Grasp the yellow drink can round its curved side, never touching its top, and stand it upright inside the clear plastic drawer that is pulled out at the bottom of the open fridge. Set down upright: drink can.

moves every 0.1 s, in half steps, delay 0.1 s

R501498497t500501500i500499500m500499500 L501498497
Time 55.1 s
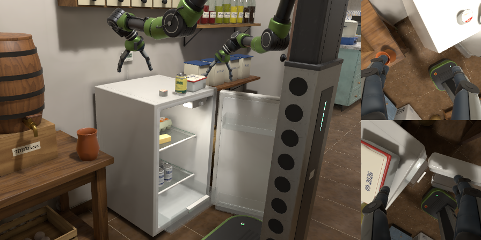C520 R563596719490599510600510501126t500425646i512574647m488574647e615534632 L453573629498599516597498525126t500575645i512426647m488426647e504517562

R484490490504498500500t500509500i500491500m500491500 L504508491505498502500
R457476477512494501500t500512500i500488500m500488500 L511520481511492504500
R427460461519492502500i500492500m500492500 L521536467518486504500
R404446443524488504500t500509502i500494501m500494501 L533544454526480507500
R390438432525488505500t500502500i500498500m500498500 L541546444529478508500
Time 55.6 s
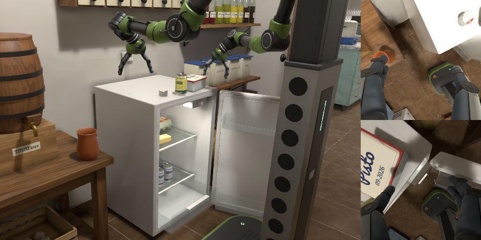C520 R556593716490598516599510504108t500437646i512562647m488562647e614535629 L454577627496597522596498529126t500575645i512426647m488426647e508520558

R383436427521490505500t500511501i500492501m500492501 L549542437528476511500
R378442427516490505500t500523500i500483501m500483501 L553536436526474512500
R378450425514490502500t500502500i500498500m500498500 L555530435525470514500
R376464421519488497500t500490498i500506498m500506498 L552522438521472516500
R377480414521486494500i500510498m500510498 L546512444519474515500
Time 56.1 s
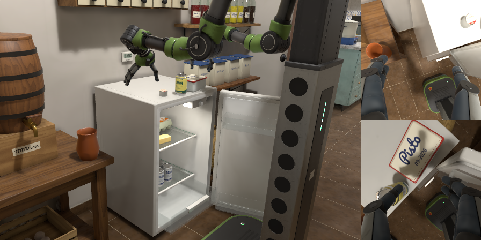C520 R532581702486595528599510513085t500450647i512552648m488552648e612536622 L464585615483591538589498545126t500575645i512426647m488426647e527533540

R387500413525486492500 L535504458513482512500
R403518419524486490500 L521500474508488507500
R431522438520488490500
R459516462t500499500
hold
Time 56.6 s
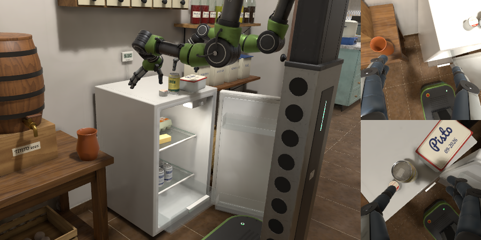C520 R512583687490590541597501523104t500439645i512560646m488560646e607536619 L468585609473587542584500554126t500575645i512426647m488426647e542537530

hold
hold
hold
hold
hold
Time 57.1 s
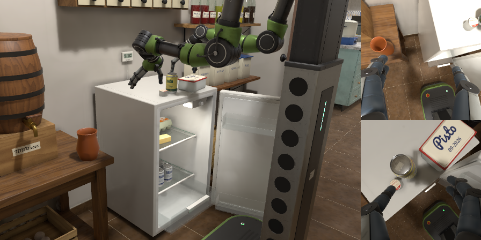C520 R510583686490590542597500524105t500438645i512560646m488560646e606535619 L469586609473587542584500555126t500575645i512426647m488426647e542537530

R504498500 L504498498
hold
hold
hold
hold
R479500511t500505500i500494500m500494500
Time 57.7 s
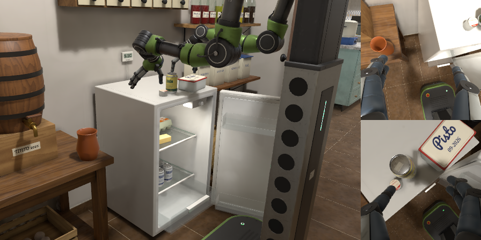C520 R511583686490590542597500524105t500438645i512560646m488560646e606535619 L469585609473587542584500555126t500575645i512426647m488426647e543537529

R454502525500498500500
R434514538t500505500i500494500m500494500
R428528543t500506500i500494500m500494500
R442550540501498502500t500506500i500494500m500494500
R459566534t500506500i500494500m500494500
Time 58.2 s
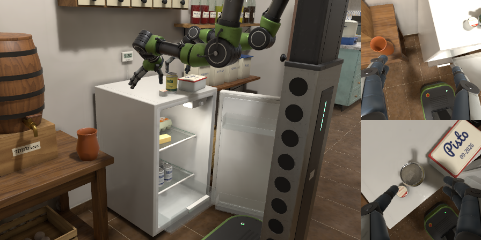C520 R500586692490590542597500524089t500446645i512552646m488552646e598533624 L469585609473587542584500555126t500575645i512426647m488426647e543537529

R479574526t500506500i500494500m500494500
R492570520t500506500i500494500m500494500
R498556514t500506500i500494500m500494500
R500542509t500505500i500495500m500495500
R500524504t500505500i500495500m500495500
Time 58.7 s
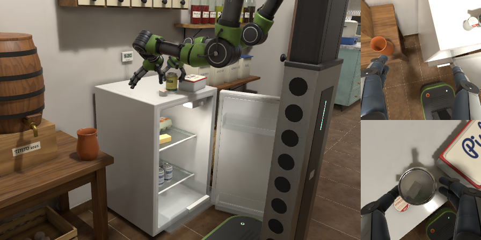C520 R496600697489590543597500525072t500455645i512543646m488543646e590529630 L469585609473587542584500555126t500575645i512426647m488426647e543537529

Rt500505500i500495500m500495500
Rt500500501i500495500m500495500
Rt500499500i500495500m500495500
Ri500495500m500495500
Ri500495500m500495500
Ri500495500m500495500
Ri500500501m500495500
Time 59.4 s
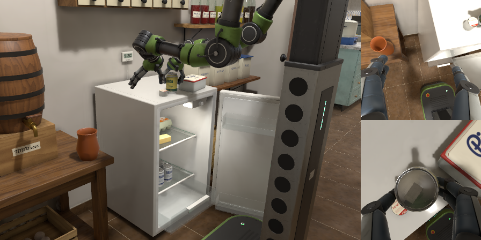C520 R496602697489590543597500525062t500456645i512535646m488534646e589528631 L469585609473587542584500555126t500575645i512426647m488426647e543537529

Rt500507500i500496500
Rt500521497i500486497m500487497
Rt500533492i500476493m500477494
Rt500536490i500473492m500474492
Rt500536489i500471491m500471491
hold
R502484499
R502462499500498500500t500535490
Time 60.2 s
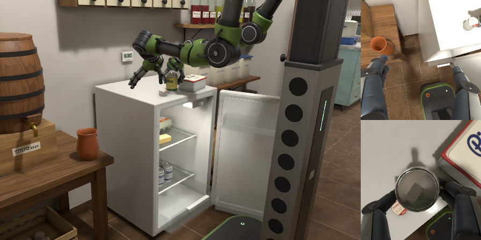C520 R496602697489590543597500525056t500460645i512533647m488532646e589528631 L469585609473587542584500555126t500575645i512426647m488426647e543537529

R504432498502496499500
R509408496502492499500
R524402486500488500500
R542412477500486500500
R569436463500484500500
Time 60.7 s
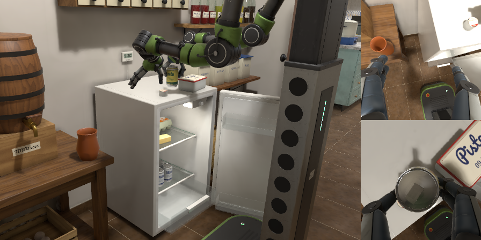C520 R497590697487590542596500529056t500460645i512533647m488532646e592530629 L469585609473587542584500555126t500575645i512426647m488426647e543537529

R592460452500484500500
R610480443500482500500
R623490437500482500500
R628496434500482500500
R629498431499482498500
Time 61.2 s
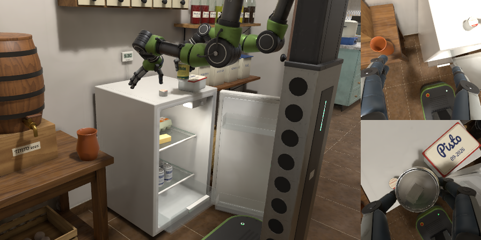C520 R514582687482590541592500540056t500460645i512533647m488532646e609536619 L469585609473587542584500555126t500575645i512426647m488426647e543537529

R622498435499482498500
R609498441499482498500
R584498454
R550498471500492500500
hold
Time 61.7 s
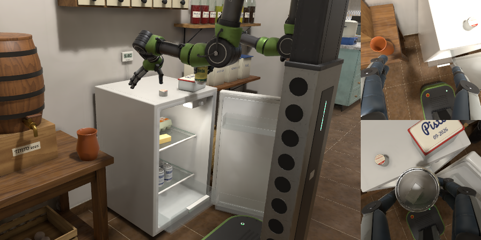C520 R537582675478590538586500551056t500460645i512533647m488532646e627537604 L469585609473587542584500555126t500575645i512426647m488426647e542537529

hold
hold
R504498498
hold
R504500498 L503502496
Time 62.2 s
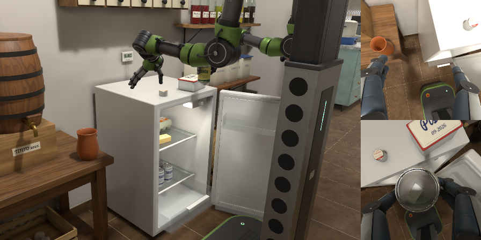C520 R539582674477590538585500552056t500460645i512533647m488532646e629537602 L469585609473587542584500555126t500575645i512426647m488426647e542537530

R502508499e498510501 L503508496e498510501
R502518499e498522501 L502520499e498520501
R502528499e498534501 L502530499e498532501
R502536499e500542500 L502538499e498542501
R501546497e500550500 L502546499e498548501
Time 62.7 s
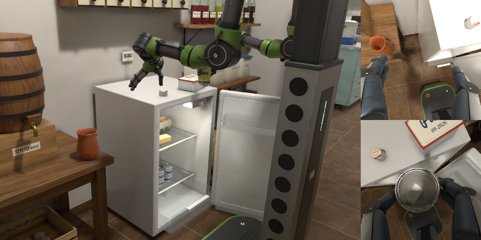C520 R540585674477590537585500552056t500460645i512533647m488532646e629540602 L469588609473587542584500555126t500575645i512426647m488426647e542540530

R501554497e500554500 L502556499e498554501
R501564497e500556500 L502564499e498556501
R502562499e500556500 L501564497e498556501
R502558499e500556500 L501560497e498556501
R502554499e500556500 L501558497e498556501
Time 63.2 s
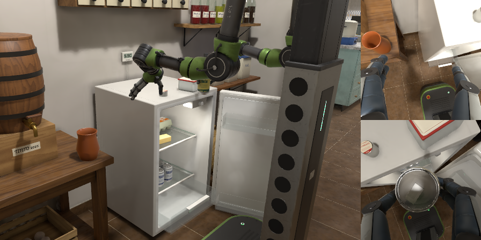C520 R540597674477590537585500552056t500460645i512533647m488532646e629550602 L469600609473587542584500555126t500575645i512426647m488426647e542550530

R501554497e500556500 L502556499e498556501
R503552496e500556500 L502554499e498556501
R503552496e500556500 L502554499e498556501
R502552499e500556500 L502554499e498556501
R502552499e498556501 L502554499e498556501
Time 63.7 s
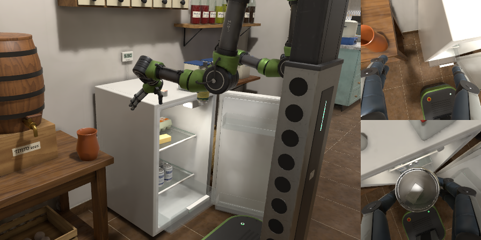C520 R540608674477590537585500552056t500460645i512533647m488532646e629561601 L469611609473587542584500555126t500575645i512426647m488426647e542561530

R502550499e498556501 L502552499e498556501
R502552499e500556500 L502554499e498556501
R502552499e500556500 L501554497e498556501
R502552499e500556500 L501554497e498556501
R501554497e500556500 L501556497e498556501
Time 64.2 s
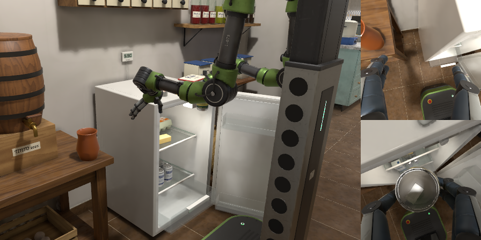C520 R540619674477590538585500552056t500460645i512533647m488532646e629573602 L469623609473587542584500555126t500575645i512426647m488426647e542573530

R501552497e500556500 L502554499e498556501
R501552497e500556500 L502554499e498556501
R502552499e500556500 L502554499e498556501
R502552499e500556500 L502554499e498556501
R502554499e500556500 L502554499e498556501
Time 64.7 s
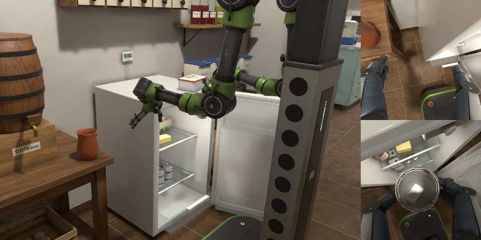C520 R540630674477590538585500552056t500460645i512533647m488532646e629584602 L469634609473587542584500555126t500575645i512426647m488426647e542584530

R502550499e500556500 L502552499e498556501
R502552499e500556500 L502554499e498556501
R502550499e500556500 L502554499e498556501
R501552497e500556500 L501554497e498556501
R501552497e500556500 L501554497e498556501
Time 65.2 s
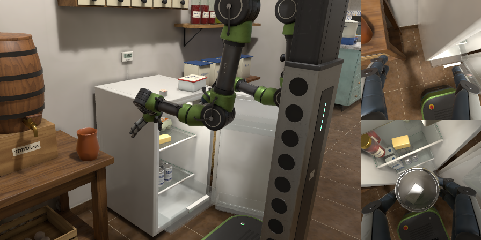C520 R540642674477590538585500552056t500460645i512533647m488532646e629595601 L469645609473587542584500555126t500575645i512426647m488426647e542595530

R501554497e500556500 L501554497e498556501
R502552499e500556500 L502554499e498556501
R502552499e500556500 L502554499e498556501
R502552499e500556500 L502554499e498556501
R502552499e500556500 L502554499e498556501
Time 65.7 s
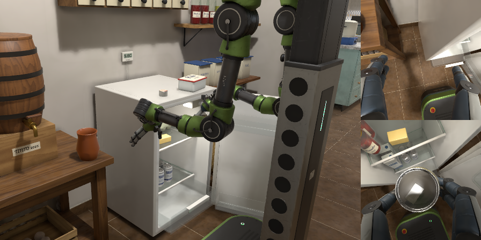C520 R540653674477590538585500552056t500460645i512533647m488532646e629606602 L469656609473587542584500555126t500575645i512426647m488426647e542606530

R502550499e500556500 L502552499e498556501
R502542499e498556501 L502544499e498556501
R501534497e498548501 L502534499e498548501
R499522498e498536501 L502524499e498534501
R501512497 L500514500
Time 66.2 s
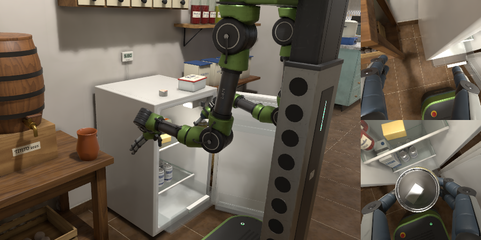C520 R540663674477590538585500552056t500460645i512533647m488532646e629618602 L469666609473587542584500555126t500575645i512426647m488426647e543617529

R502504499
hold
R502500499 L501502497
hold
hold
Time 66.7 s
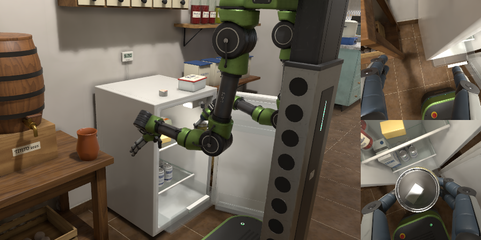C520 R540665674477590538585500552056t500460645i512533647m488532646e629620602 L469668609473587542584500555126t500575645i512426647m488426647e542620530

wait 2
R502502499e500506500 L502504499e498506501
R502510499e500514500 L502512499e498514501
R502520499e500524500 L502522499e498524501
R502530499e500534500 L502530499e498534501
R501538497e500542500 L500540500e498542501
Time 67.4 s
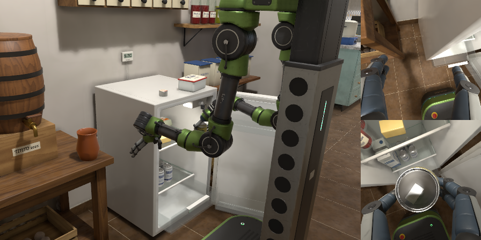C520 R540666674477590538585500552056t500460645i512533647m488532646e629622602 L469670608473587542584500555126t500575645i512426647m488426647e542621529

R501548497e500550500 L500550500e498550501
R501556497e500554500 L500558500e498554501
R502566499e500556500 L502566499e498556501
R500562500e500556500 L502562499e498556501
R500560500e500556500 L502560499e498556501
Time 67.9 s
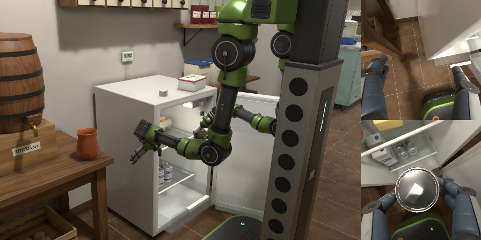C520 R540677674477590537585500552056t500460645i512533647m488532646e629631602 L469680609473587542584500555126t500575645i512426647m488426647e542631530

R500554500e500556500 L502556499e498556501
R502554499e500556500 L501556497e498556501
R502550499e500556500 L501554497e498556501
R502550499e500556500 L501554497e498556501
R501552497e500556500 L502556499e498556501
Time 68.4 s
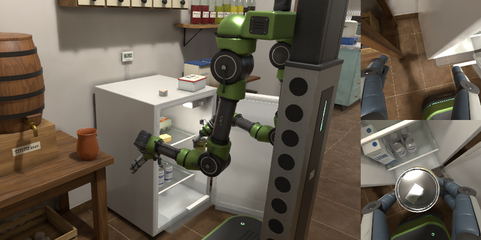C520 R540689674477590538585500552056t500460645i512533647m488532646e629642602 L469692608473587542584500555126t500575645i512426647m488426647e542642530

R501552497e500556500 L502554499e498556501
R501552497e500556500 L500552500e498556501
R502554499e500556500 L500554500e498556501
R502552499e500556500 L500554500e498556501
R500552500e500556500 L502554499e498556501
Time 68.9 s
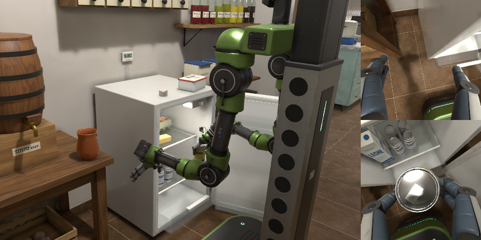C520 R540700673477590538585500552056t500460645i512533647m488532646e629654602 L469703608473587542584500555126t500575645i512426647m488426647e542654530

R500554500e500556500 L502556499e498556501
R500552500e500556500 L502554499e498556501
R502552499e500556500 L502554499e498556501
R502552499e500556500 L500554500e498556501
R502552499e500556500 L500554500e498556501
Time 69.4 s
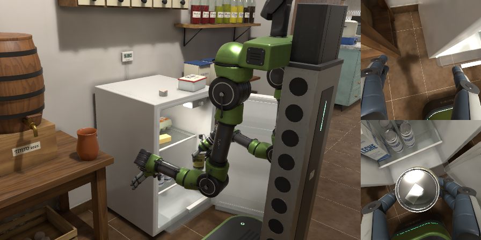C520 R540711674477590538585500552056t500460645i512533647m488532646e629665602 L469715609473587542584500555126t500575645i512426647m488426647e542665530

R502554499e500556500 L500556500e498556501
R501554497e500556500 L502556499e498556501
R501550497e500556500 L501552497e500556500
R499550498e500556500 L501552497e500556500
R500552500e500556500 L499554498e498556501
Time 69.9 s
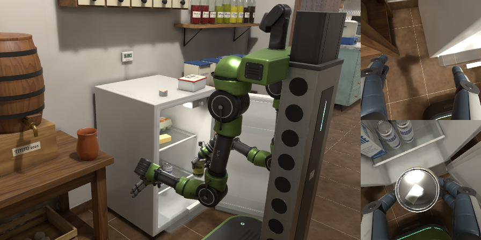C520 R540723674477590537585500552056t500460645i512533647m488532646e629676602 L469726609473587542584500555126t500575645i512426647m488426647e542676530

R500552500e500556500 L500554500e498556501
R502552499e500556500 L500554500e498556501
R502554499e500556500 L502556499e498556501
R502554499e500556500 L502556499e500556500
R500554500e500556500 L502556499e500556500
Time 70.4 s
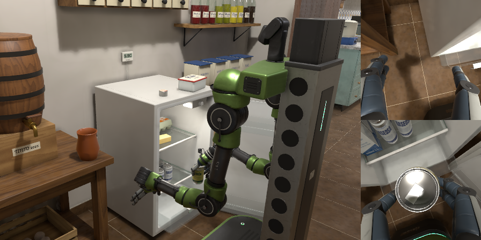C520 R540734674477590538585500552056t500460645i512533647m488532646e629687602 L469737608473587542584500555126t500575645i512426647m488426647e542687530

R500552500e500556500 L500554500e498556501
R500546500e500556500 L500548500e498556501
R502540499e500556500 L500542500e498556501
R502530499e500546500 L502532499e500546500
R502520499e500532500 L502522499e500532500
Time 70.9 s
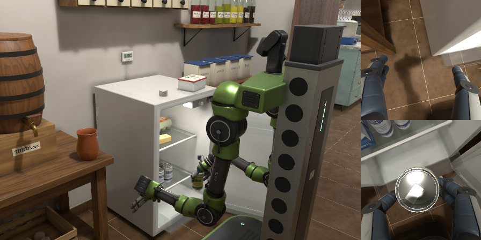C520 R540744674477590538585500552056t500460645i512533647m488532646e629699602 L469748608473587542584500555126t500575645i512426647m488426647e542699530

hold
R499504498
hold
Rm500470490
hold
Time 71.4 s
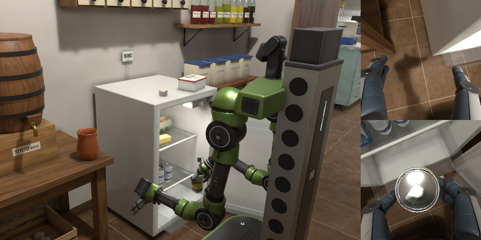C520 R540747674477590538585500552056t500460645i512533647m488532646e629703602 L469751608473587542584500555126t500575645i512426647m488426647e543703530

R502498499
L500500500
R491500509
R468504529
R441512552
R419518571
R411530578
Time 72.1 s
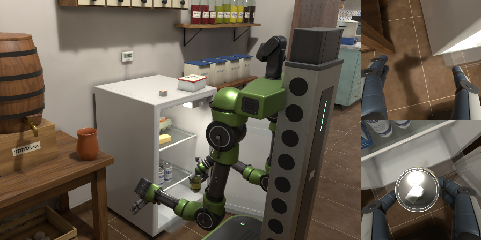C520 R536748677477590537585500552056t500460645i512533647m488532646e625703606 L469751609473587542584500555126t500575645i512426647m488426647e542703530

R418544572
R433564558
R452584542
R469602527
R482614513
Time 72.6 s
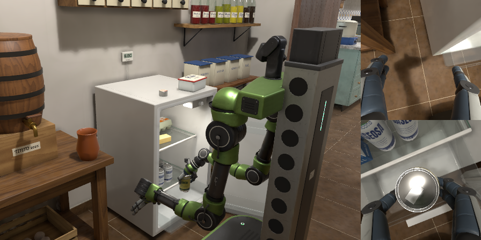C520 R520759691478590537586500552056t500460645i512533647m488532646e610701620 L469751609473587542584500555126t500575645i512426647m488426647e542703530

R494616505
R500612500
R504600498
R504586496
R504566498
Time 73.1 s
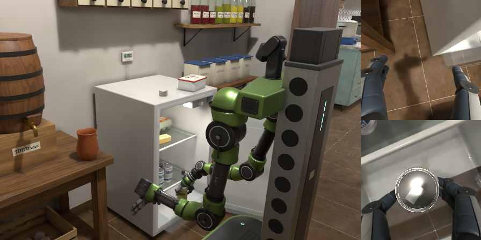C520 R518782693477590537585500552056t500460645i512533647m488532646e604699626 L469751609473587542584500555126t500575645i512426647m488426647e542703530

R502546499
R502528499500502500500
hold
hold
hold
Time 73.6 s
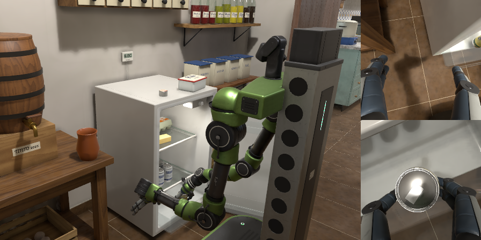C520 R518792693478590538586500551056t500460645i512533647m488532646e600697630 L469751609473587542584500555126t500575645i512426647m488426647e542703530

hold
hold
hold
R499496498
R497496499
hold
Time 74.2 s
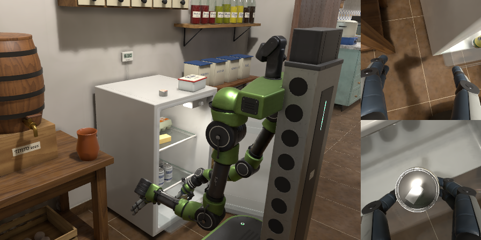C520 R518792693478590538586500551056t500460645i512533647m488532646e600697630 L469751609473587542584500555126t500575645i512426647m488426647e542703530

hold
hold
R500498500
R500500500
R500502500
R500504500
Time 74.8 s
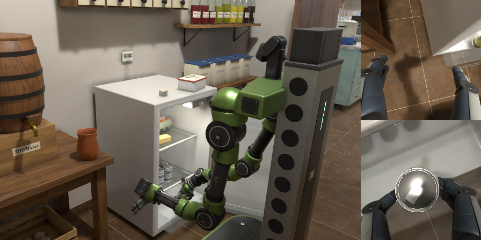C520 R518793693478590538586500551056t500460645i512533647m488532646e599697630 L469751609473587542584500555126t500575645i512426647m488426647e542703530

R500504500
R500506500
R500506500
R502506499
R502496499
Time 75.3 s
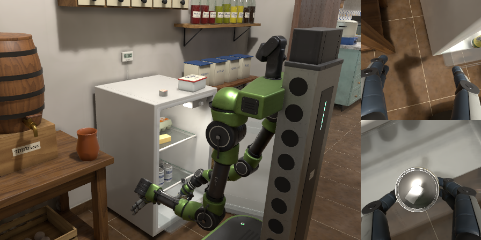C520 R518794693478590538586500551056t500460645i512533646m488532646e598697631 L469751609473587542584500555126t500575645i512426647m488426647e542703530

hold
hold
hold
hold
hold
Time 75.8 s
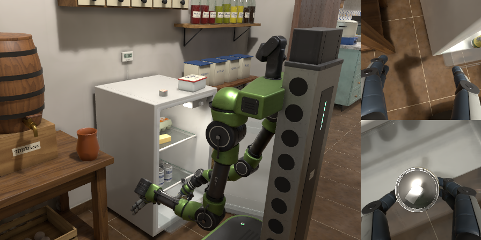C520 R518794693478590538586500551056t500460645i512533647m488532646e598697631 L469751609473587542584500555126t500575645i512426647m488426647e542703530

R499500498t500522496i500482496m500481495
Rt500504500i500497500m500497500
Rt500499500i500501500m500501500
R502498499t500498500i500502500m500502500
R502496499t500497500i500503500m500503500
R500492500t500494500i500508500m500508500
R500482500t500485500i500517500m500517500
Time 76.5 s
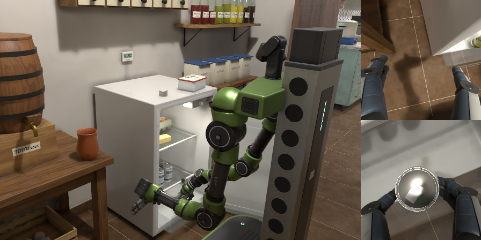C520 R518794693478590538586500551063t500456645i512537647m488536646e598697631 L469751609473587542584500555126t500575645i512426647m488426647e542703530

R500468500t500485501i500518500m500519500
R502448499t500492501
R502430499t500498500
R505416497
R510412493
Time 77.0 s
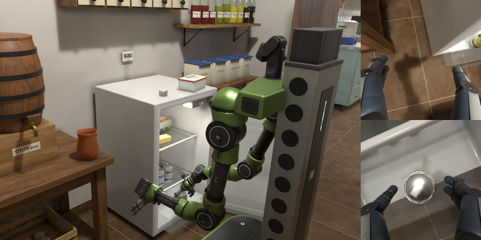C520 R518785693478590538586500551096t500442646i512555647m488555647e602699627 L469751609473587542584500555126t500575645i512426647m488426647e542703530

R516410487
R521410480
R531414473
R540418464
R548420458
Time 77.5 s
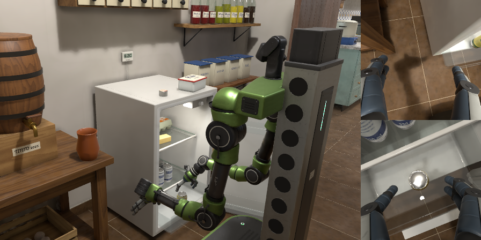C520 R522767689478590538586500551096t500443645i512556647m488556647e610701620 L469751609473587542584500555126t500575645i512426647m488426647e542703530

R553422454
R551428454
R546438462
R531458473
R517476485500500500500
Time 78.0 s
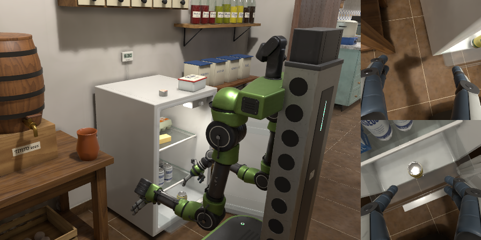C520 R531753681477590538586500551096t500443645i512556647m488556647e621703610 L469751608473587542584500555126t500575645i512426647m488426647e542703530

hold
hold
hold
hold
hold
